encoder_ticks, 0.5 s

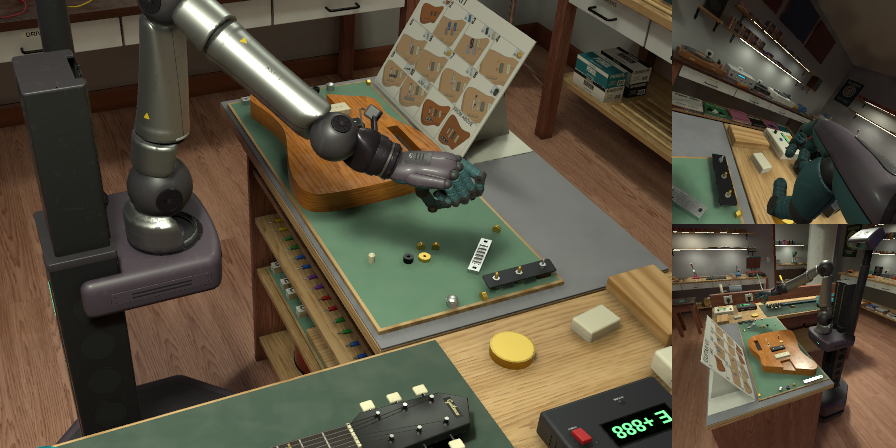R joints -4 8 -55 113 -71 -21 75, 474 -345 1048, 49 -23 -84, 67 -53 53, 17, tips 17 24 107, 17 69 108, 6 43 74, -10 40 66, -21 39 59. Torso joints 558. Base. Camera -184 -1321 1831, 33 74 -58, 92 -39 2
2004,2134,1420,3332,1243,1807,2904,17,17,24,107,17,69,108,6,43,74,-10,40,66,-21,39,59,558,0,0,2048

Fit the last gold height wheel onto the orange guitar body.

2151,2112,1697,3297,1467,2179,2691,17,17,24,107,17,69,108,6,43,74,-10,40,66,-21,39,59,557,0,0,2048
